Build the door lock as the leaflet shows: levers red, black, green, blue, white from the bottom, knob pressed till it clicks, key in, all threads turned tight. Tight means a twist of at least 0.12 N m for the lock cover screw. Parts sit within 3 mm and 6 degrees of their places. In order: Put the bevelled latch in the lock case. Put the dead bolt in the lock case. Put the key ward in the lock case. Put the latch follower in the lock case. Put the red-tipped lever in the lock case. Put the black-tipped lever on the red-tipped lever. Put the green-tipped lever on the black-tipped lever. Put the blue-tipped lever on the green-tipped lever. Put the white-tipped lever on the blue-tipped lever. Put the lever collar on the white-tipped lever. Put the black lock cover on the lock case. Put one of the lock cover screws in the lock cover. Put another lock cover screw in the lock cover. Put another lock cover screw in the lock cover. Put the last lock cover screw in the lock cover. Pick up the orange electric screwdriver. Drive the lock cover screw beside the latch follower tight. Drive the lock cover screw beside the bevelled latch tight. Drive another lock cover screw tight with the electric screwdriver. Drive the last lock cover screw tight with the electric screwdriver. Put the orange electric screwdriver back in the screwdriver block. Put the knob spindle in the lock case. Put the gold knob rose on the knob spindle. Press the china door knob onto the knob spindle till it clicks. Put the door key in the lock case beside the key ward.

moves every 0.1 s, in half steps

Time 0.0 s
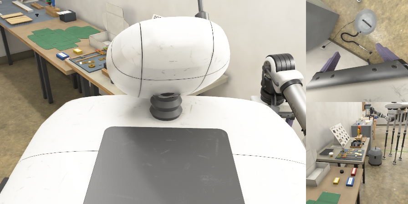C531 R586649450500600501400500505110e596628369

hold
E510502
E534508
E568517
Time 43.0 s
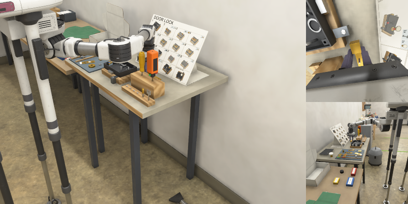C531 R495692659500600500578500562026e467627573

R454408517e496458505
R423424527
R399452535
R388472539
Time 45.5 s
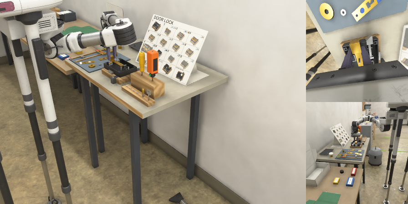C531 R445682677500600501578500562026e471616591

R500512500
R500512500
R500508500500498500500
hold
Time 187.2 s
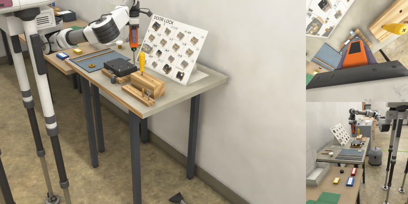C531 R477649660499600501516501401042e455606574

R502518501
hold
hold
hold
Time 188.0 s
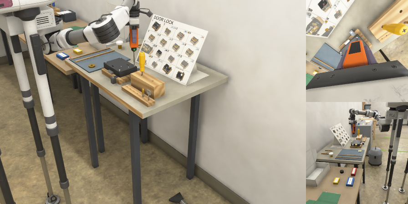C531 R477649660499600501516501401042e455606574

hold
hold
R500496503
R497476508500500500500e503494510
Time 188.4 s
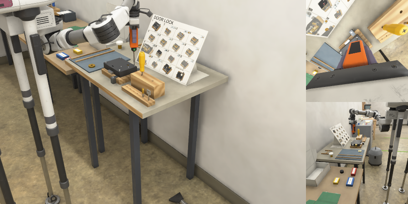C531 R477649660499600501517501401042e455606574

R478466528
R454458556500502500500
R439478572500502500500
R437496580
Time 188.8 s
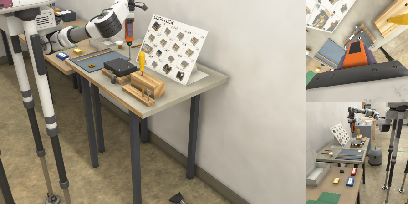C531 R469643670499600500516500401042e457602582

R437502580
R438500573
R453504554500502500500
R471510533
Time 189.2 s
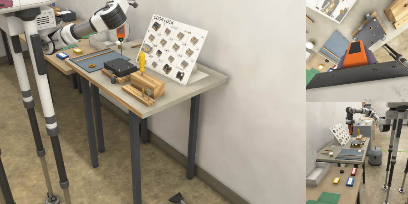C531 R457644685499600500516500401042e460597595

R489508514
hold
R500498500
hold
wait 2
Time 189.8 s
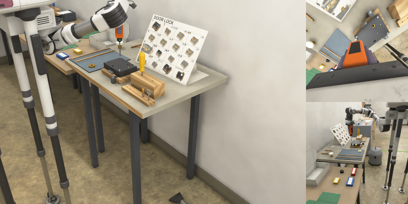C531 R456645687499600500515500401042e461597597

hold
R499498502
R498500503
R498504503
R499508502
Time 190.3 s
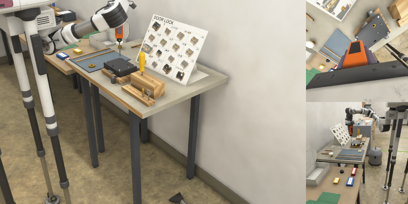C531 R456646687499600500515500401042e461597597

R500512500
R501514498
R501516498
R498518499
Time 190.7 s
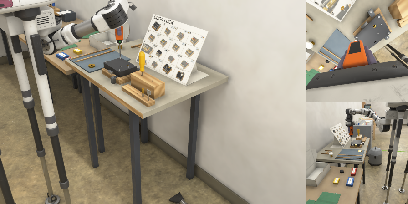C531 R456648687500600500515500401042e461598597

R500520500
hold
hold
hold
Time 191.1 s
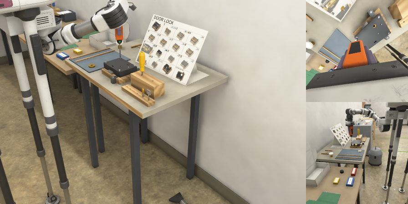C531 R456648687500600500515500401042e461598597

hold
R500518500
hold
hold
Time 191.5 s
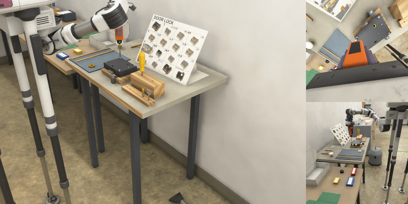C531 R456648687500600501515501401042e461598597

hold
hold
R500518500
hold
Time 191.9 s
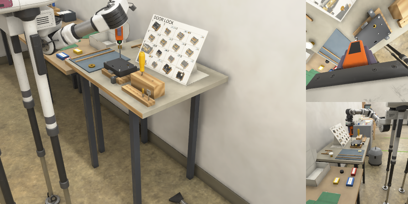C531 R456648687500600500515501401042e461598597

hold
R502518501
hold
R500518500
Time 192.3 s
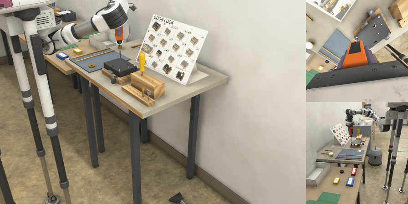C531 R456648687500600500516500401042e461598597

hold
R500518500
hold
hold
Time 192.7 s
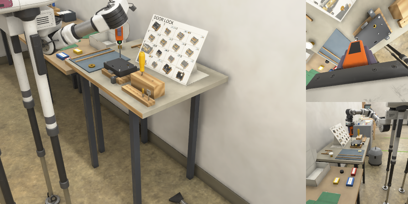C531 R456649687500600500515501401042e461598597

hold
R502518501
hold
R500518500
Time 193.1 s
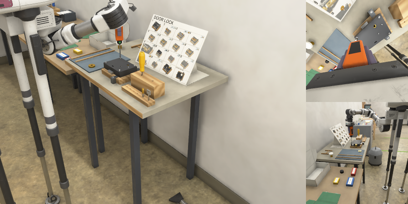C531 R456649687500600500516501401042e462598597

hold
hold
hold
R499496502499500502500
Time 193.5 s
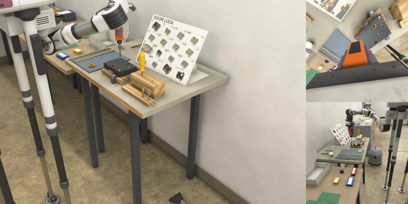C531 R456649687500600501517501401042e462598597

R495476496
R470464477e490490480
R441462452
R426484439
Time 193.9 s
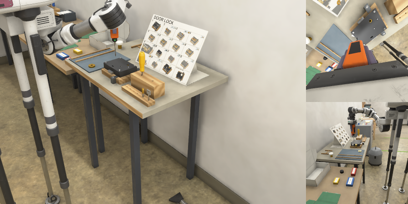C531 R448643681500600501517501401042e459597593

R426498439500502500500
R443508453
R463510469
R484508485
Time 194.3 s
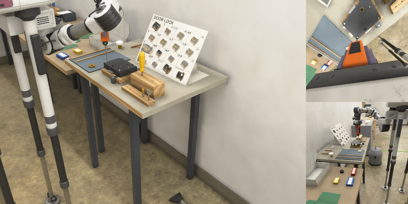C531 R438645672500600501516501401042e456596584

R494502495
hold
hold
hold
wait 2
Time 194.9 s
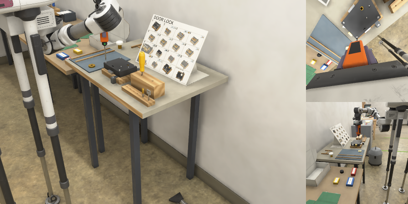C531 R437645672499600501516501401042e455596583

R500504500e508512503
R499510502e515524510
R499514502e517528508
R500514500e514526508
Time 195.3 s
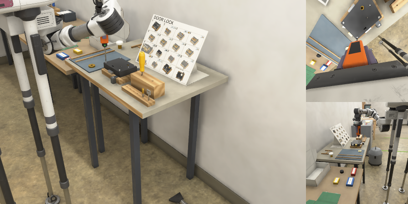C531 R437647672499600501516501401042e458600585

R500516500e509520507
R500518500e506514502
R500520500
R502520501499502502500
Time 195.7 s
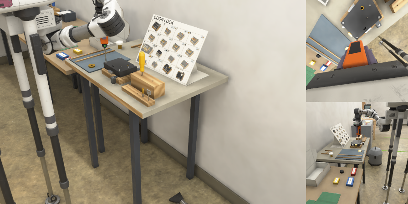C531 R437648672500600501516501401042e459602585

hold
hold
R500520500
hold
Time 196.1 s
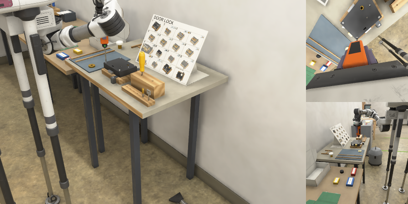C531 R437648672500600500515500401042e459602585

R500520500
hold
R500520500
hold
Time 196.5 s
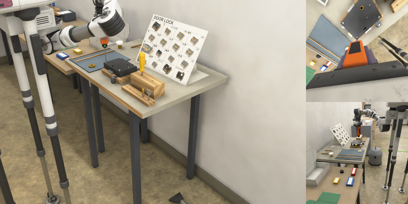C531 R437648672500600500515500401042e459602585

R500520500
hold
R500520500
hold
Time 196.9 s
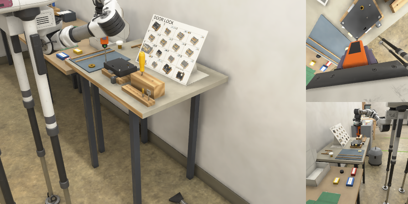C531 R437648672500600500515500401042e459602585

hold
R500520500
hold
hold
